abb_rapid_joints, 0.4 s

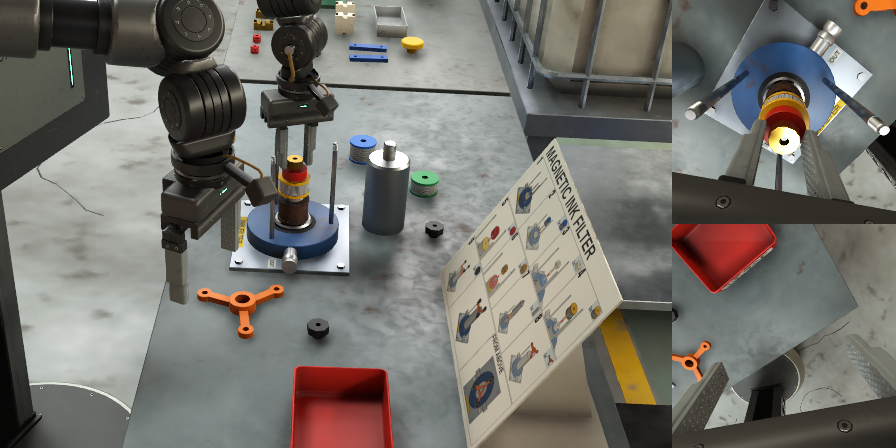R joints 132 24 -129 89 -71 38 148, 563 -266 283, 0 0 -100, 0 -100 0, 110. L joints 119 34 -117 122 -69 15 130, 452 235 159, 0 0 -100, -72 -70 0, 34. Torso joints 661. Base. Camera 1045 -1108 947, -30 79 -53, 92 39 5
T_ROB_R: MoveAbsJ [132.3,23.7,-129.4,89.0,-71.4,38.4,148.1], vmax, fine, tool0;
T_ROB_R: g_MoveTo 110.0;
T_ROB_L: MoveAbsJ [119.1,33.5,-116.8,122.4,-68.9,15.2,130.4], vmax, fine, tool0;
T_ROB_L: g_MoveTo 33.8;
Set_torso [660.7];
Set_base [0.0,0.0,0.0];

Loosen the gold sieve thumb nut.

T_ROB_L: MoveAbsJ [120.9,32.5,-120.0,122.5,-66.1,15.5,70.8], vmax, fine, tool0;
